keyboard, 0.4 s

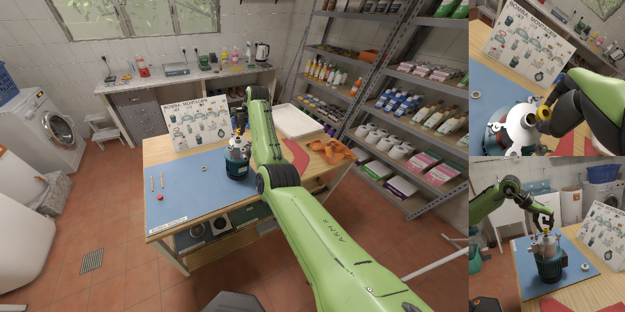R 25 420 596, 0 100 0, -32 0 95, 13, tips 16 28 124, 15 67 125, 7 44 65, -10 42 57. Base. Head 7 44. Camera 723, 0 70 72, 100 0 0

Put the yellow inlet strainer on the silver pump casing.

> a8 f10 s5 q1 x13
